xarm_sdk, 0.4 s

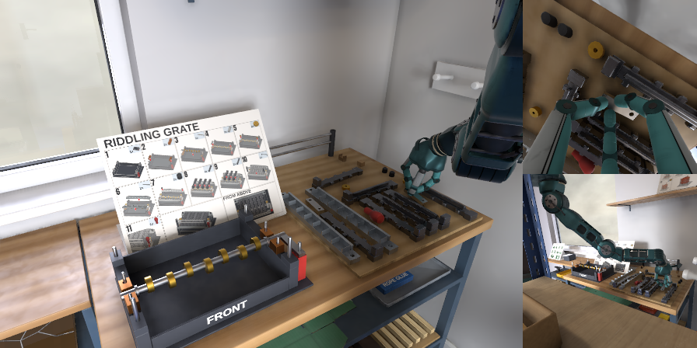R 592 -261 43, 23 8 -97, -92 -32 -24, 14, tips 0 -12 150, 14 8 151, -14 8 151. Base. Camera -205 324 562, 87 -15 -46, -18 -98 -1
arm.set_servo_cartesian([592.3, -261.3, 42.7, -166.1, -0.1, -71.1])
arm.set_gripper_position(78)
arm.move_thumb(0.0, -12.4, 149.6)
arm.move_index(14.4, 8.3, 151.0)
arm.move_middle(-14.0, 8.1, 151.4)
base.move(0.0, 0.0, 0.0)

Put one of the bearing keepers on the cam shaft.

arm.set_servo_cartesian([590.5, -235.2, 71.1, -166.1, -0.1, -69.6])
arm.set_gripper_position(0)
arm.move_thumb(0.0, -12.9, 149.7)
arm.move_index(8.5, 5.1, 148.1)
arm.move_middle(-8.4, 4.5, 148.4)
